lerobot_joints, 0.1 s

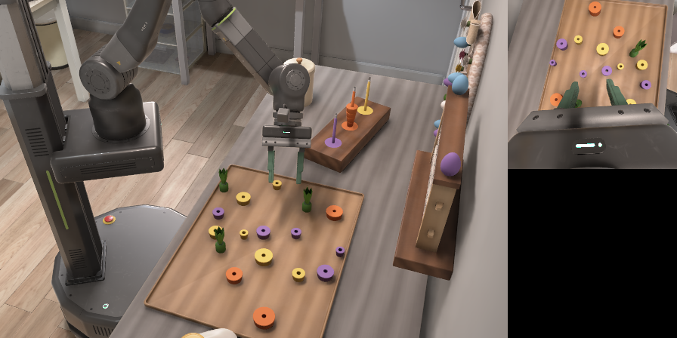R joints 28 44 93 -50 47 -66, 454 -402 137, -15 -55 -82, -96 27 0, 52. Torso joints 412. Base. Camera 229 -1293 934, 13 76 -64, 98 -18 -1
{"j1.pos": 28.5, "j2.pos": 43.8, "j3.pos": 93.0, "j4.pos": -49.9, "j5.pos": 46.5, "j6.pos": -66.0, "grip.pos": 48, "t1.pos": 412.2, "forward.pos": 0.0, "left.pos": 0.0, "turn_left.pos": 0.0}

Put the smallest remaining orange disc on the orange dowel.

{"j1.pos": 33.5, "j2.pos": 46.2, "j3.pos": 91.2, "j4.pos": -49.9, "j5.pos": 48.1, "j6.pos": -64.0, "grip.pos": 48, "t1.pos": 412.2, "forward.pos": -0.1, "left.pos": 0.1, "turn_left.pos": 0.0}
